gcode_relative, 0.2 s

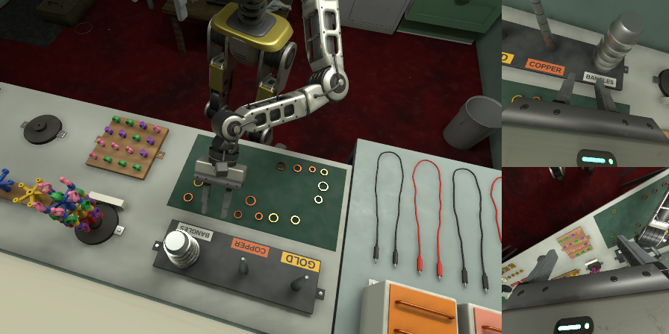R 402 35 401, 0 0 -100, 0 100 0, 110. L 632 292 96, 68 20 -70, 28 -96 0, 37. Base. Camera 799 484 759, -42 -24 -88, -51 86 1

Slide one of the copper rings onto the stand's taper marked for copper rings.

T2 G91 G1 X-37.6 Y15.6 Z-18.2 A-0.2 B0.3 C0.2 S36.9
